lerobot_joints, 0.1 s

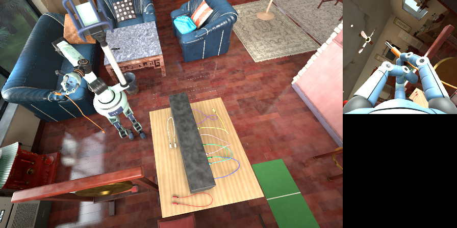R joints -14 -47 138 -107 57 -76, 301 -135 636, 75 -64 16, 12 -10 -99, 14, tips 0 28 102, 7 4 146, -7 5 146. Torso joints 304. Base. Camera 1118 159 1254, -48 20 -86, 52 85 -9
{"j1.pos": -14.3, "j2.pos": -46.6, "j3.pos": 137.8, "j4.pos": -107.0, "j5.pos": 56.6, "j6.pos": -75.9, "grip.pos": 10, "thumb_x.pos": 0.0, "thumb_y.pos": 28.3, "thumb_z.pos": 101.9, "index_x.pos": 6.7, "index_y.pos": 4.2, "index_z.pos": 145.8, "middle_x.pos": -6.7, "middle_y.pos": 4.5, "middle_z.pos": 145.9, "t1.pos": 304.3, "forward.pos": 0.0, "left.pos": 0.0, "turn_left.pos": 0.0}

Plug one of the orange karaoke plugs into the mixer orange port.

{"j1.pos": -14.8, "j2.pos": -46.3, "j3.pos": 137.7, "j4.pos": -106.9, "j5.pos": 57.2, "j6.pos": -75.9, "grip.pos": 12, "thumb_x.pos": 0.0, "thumb_y.pos": 28.2, "thumb_z.pos": 101.9, "index_x.pos": -11.0, "index_y.pos": 2.6, "index_z.pos": 135.8, "middle_x.pos": 11.0, "middle_y.pos": 3.2, "middle_z.pos": 136.1, "t1.pos": 304.4, "forward.pos": -45.6, "left.pos": 30.6, "turn_left.pos": -6.6}
